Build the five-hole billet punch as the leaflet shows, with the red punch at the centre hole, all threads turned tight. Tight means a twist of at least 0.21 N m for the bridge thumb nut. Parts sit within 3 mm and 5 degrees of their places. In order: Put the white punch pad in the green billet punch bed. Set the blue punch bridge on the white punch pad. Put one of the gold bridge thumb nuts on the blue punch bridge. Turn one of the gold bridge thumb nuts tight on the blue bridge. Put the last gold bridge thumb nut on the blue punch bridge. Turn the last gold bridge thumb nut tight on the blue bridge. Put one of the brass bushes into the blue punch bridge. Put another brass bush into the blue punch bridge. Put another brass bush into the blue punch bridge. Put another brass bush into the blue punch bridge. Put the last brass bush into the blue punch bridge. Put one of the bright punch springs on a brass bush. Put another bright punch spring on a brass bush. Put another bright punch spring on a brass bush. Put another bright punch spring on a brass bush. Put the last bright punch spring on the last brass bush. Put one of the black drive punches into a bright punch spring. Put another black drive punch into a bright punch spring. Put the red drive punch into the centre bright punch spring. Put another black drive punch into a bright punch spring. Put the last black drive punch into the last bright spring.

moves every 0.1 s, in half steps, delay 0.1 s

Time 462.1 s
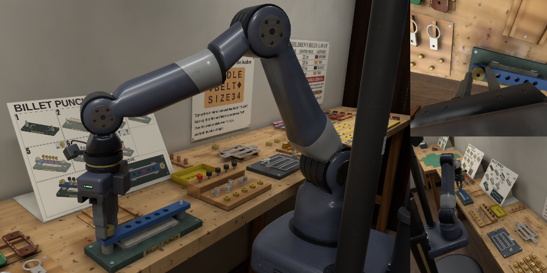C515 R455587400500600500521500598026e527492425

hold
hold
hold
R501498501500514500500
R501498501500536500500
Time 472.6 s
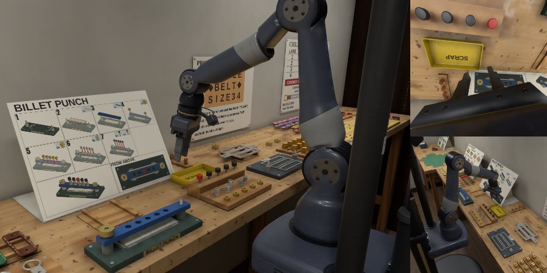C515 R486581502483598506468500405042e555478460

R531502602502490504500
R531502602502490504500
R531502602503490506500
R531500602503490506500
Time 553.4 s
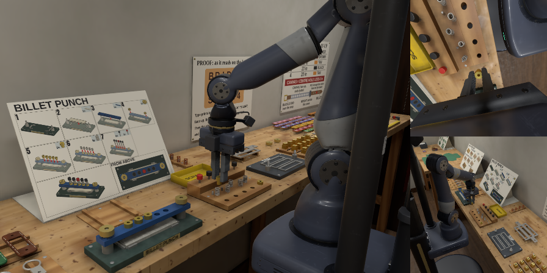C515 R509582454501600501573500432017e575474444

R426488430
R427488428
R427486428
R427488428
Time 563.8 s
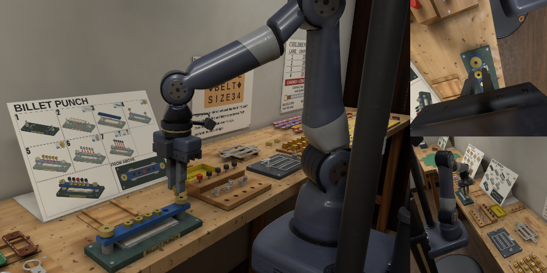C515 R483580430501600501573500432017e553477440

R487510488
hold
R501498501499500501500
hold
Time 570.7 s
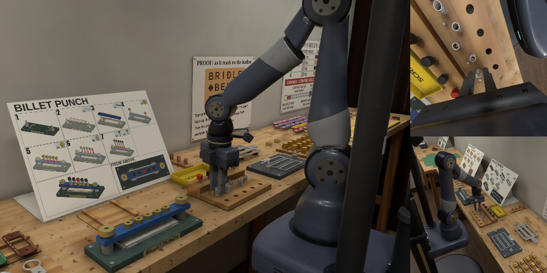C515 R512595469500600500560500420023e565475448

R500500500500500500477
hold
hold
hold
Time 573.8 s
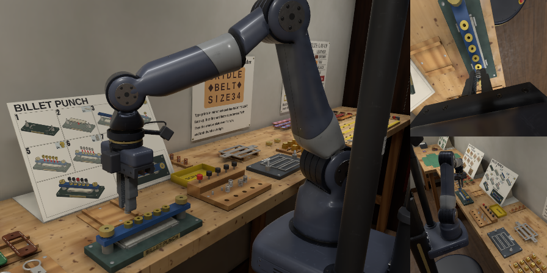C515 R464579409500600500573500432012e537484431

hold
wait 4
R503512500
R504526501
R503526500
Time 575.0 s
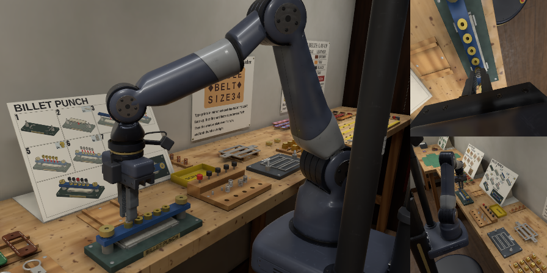C515 R464584409500600500573500432012e535485431

R501500501500500500511
hold
hold
hold
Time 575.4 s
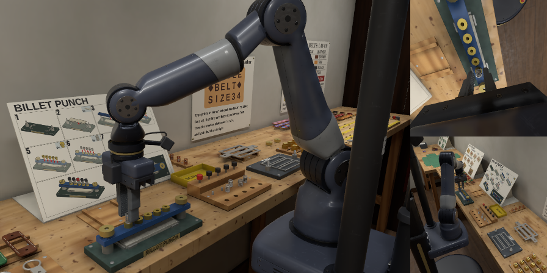C515 R464584409500600500573500432023e535486430

R503496500
R503484500
R504472504
R519466523500504500500
R537468545500510500500
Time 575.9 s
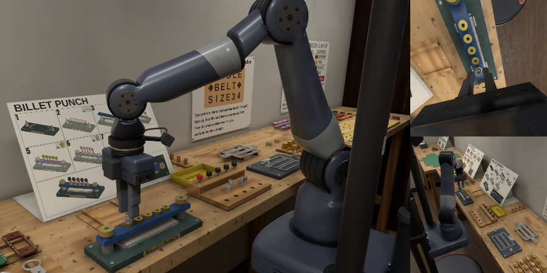C515 R464581410500600500573500432023e538484432

R554482563500514500500
R561500572500516500500
R564508578499516499500
R566510579499518499500
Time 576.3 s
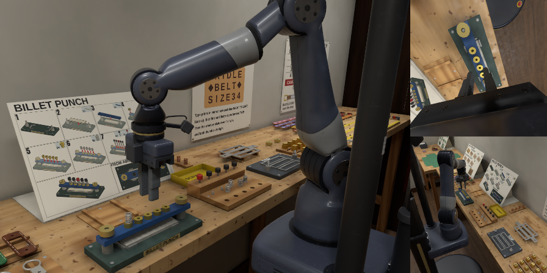C515 R476578424500600500565500424023e551478439

R564512578501518499500
R564512578503516500500
R566510579500516500500
R567510578500518500500
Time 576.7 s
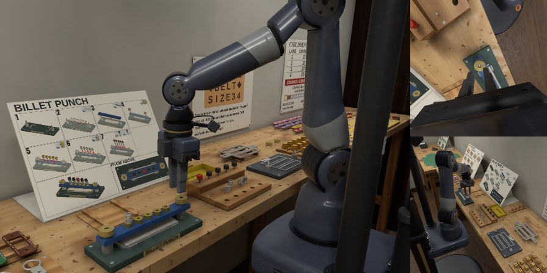C515 R490581441500600500555500416023e562475443

R566512576501518499500
R564512578501518499500
R566512579501518499500
R564512578501516499500
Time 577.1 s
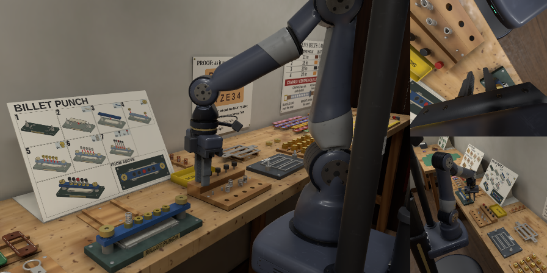C515 R505584457500600499543499410023e572474445

R561512575501516499500
R557514568503514500500
R540520551503510500500
R525522531501506499500
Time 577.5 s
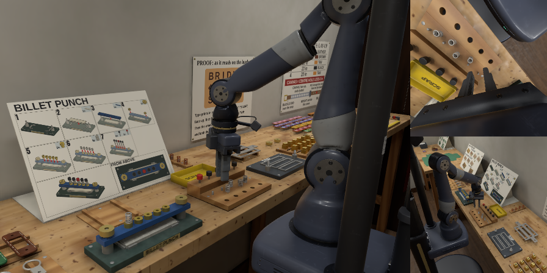C515 R518587472500600499532500405023e575474444

R511514515
R503504506
hold
hold
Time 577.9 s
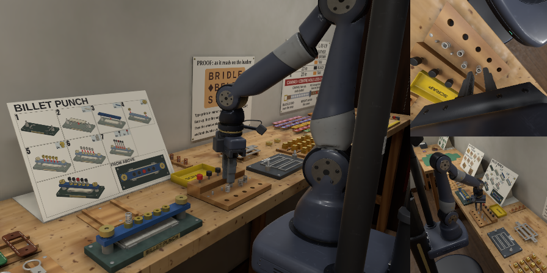C515 R520590475501600500531500405023e574474445

hold
hold
R500500500
hold
R500500500
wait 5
R500510500499502501500
R501520499500502503500
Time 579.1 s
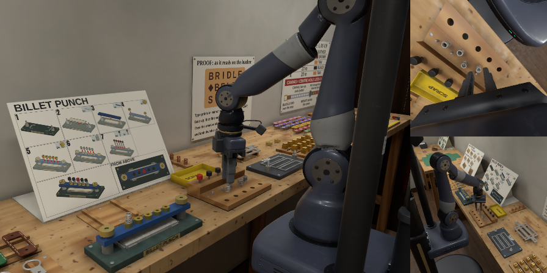C515 R519590475500600499530499405023e573474446

R503524500
R501522501
R501514501
R500506500
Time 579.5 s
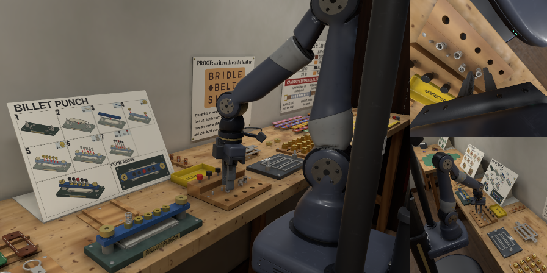C515 R519595475500600500530500405023e570475447

R500502500
hold
R501500501500500500477
hold
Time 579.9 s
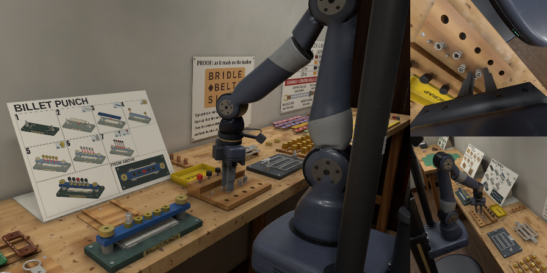C515 R519595475500600500530500405020e570475448

hold
hold
R500496500
R500484500
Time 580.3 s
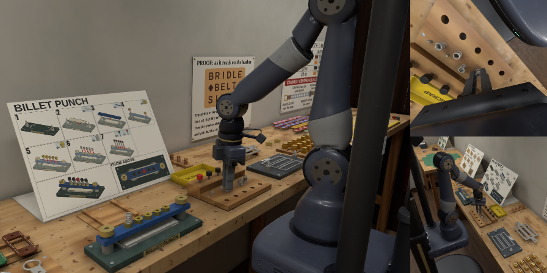C515 R519595475500600500530500405012e570475447

R500468497
R485450481500496500500
R469442460500490500500
R451456441499486499500
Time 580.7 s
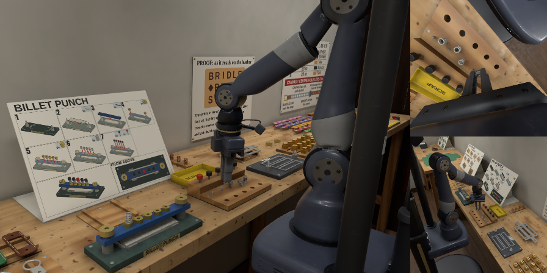C515 R516585470500600501533501406012e576474444

R439472425499482499500
R433486419497480500500
R431490415499480501500
R428490415499480501500
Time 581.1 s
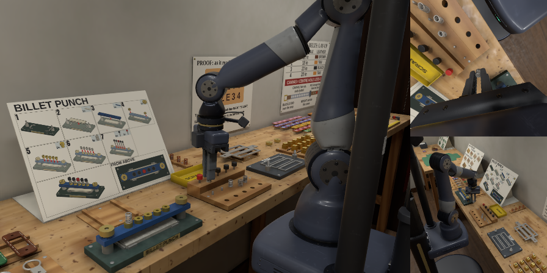C515 R502581454500600501546501411012e570474444

R430490417497480500500
R433490417497480500500
R433490417499480501500
R431490415499478501500
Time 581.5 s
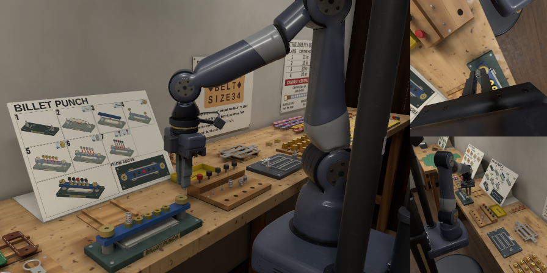C515 R486578435500600501559500419012e558476442

R433492419499480501500
R434494421499480501500
R439496428497482500500
R455504448499486499500
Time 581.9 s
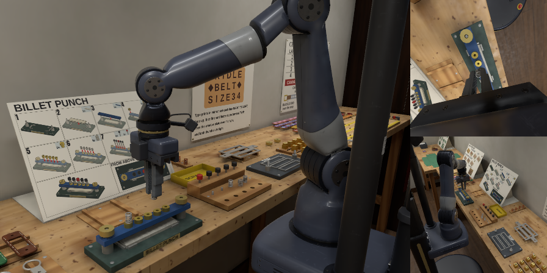C515 R472577418500600500571500429012e545480436

R473514467500492500500
R489510485
R497502497499498501500
hold
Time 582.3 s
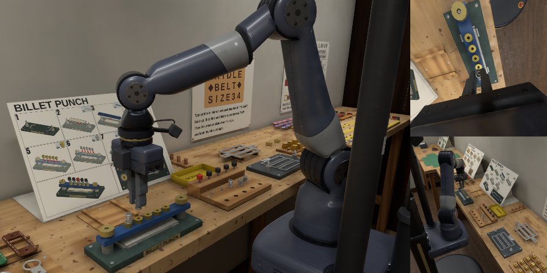C515 R468579414500600500573500432012e541482433

R501500501
hold
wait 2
R504498501
hold
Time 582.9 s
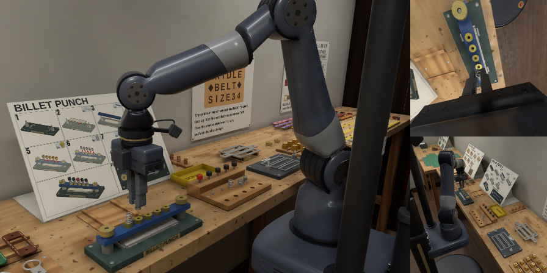C515 R468579414500600500574500432012e541482433

R501498501
hold
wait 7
R503514500
R503526500
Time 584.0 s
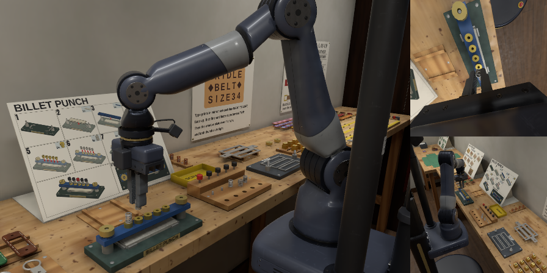C515 R468580414500600500574500432012e540483433

R503526500
R503518503
R501508501
R501502501
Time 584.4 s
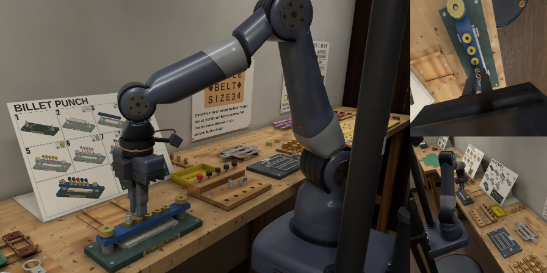C515 R468584414500600500574500432012e538483433

hold
hold
R501500501500500500511
hold
hold
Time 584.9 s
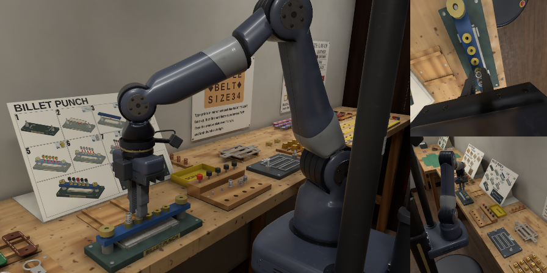C515 R468585414500600500574500432023e538483433

hold
R501490501
R501478501
R512468514500506500500
